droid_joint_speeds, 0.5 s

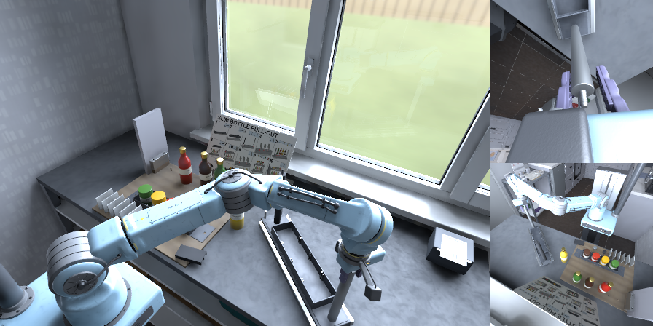R joints 26 80 -99 69 39 127 164, 400 -531 253, 0 -1 -100, 80 -60 1, 34. Torso joints 588. Base. Camera -79 -539 886, 69 43 -58, 54 -84 1

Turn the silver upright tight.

[-0.01, -0.02, 0.02, 0.02, -0.01, -0.03, -0.07, 0.53, 0.000, 0.000, 0.000, -0.002]
